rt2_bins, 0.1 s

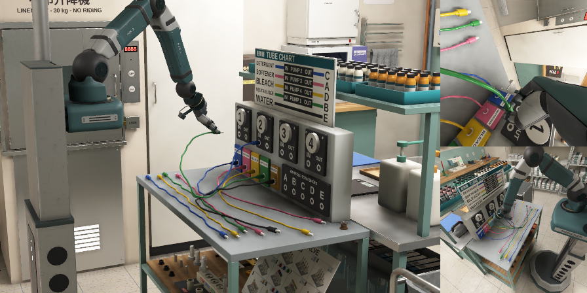R 605 242 209, 63 -32 -71, 23 95 -22, 2, tips 16 35 123, 18 60 126, 6 45 63. Camera -388 -2023 707, 40 89 -22, 91 -41 0

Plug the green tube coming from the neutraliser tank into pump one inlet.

0 138 138 124 126 129 132 255 129 127 129 128 128 128 128 128 128
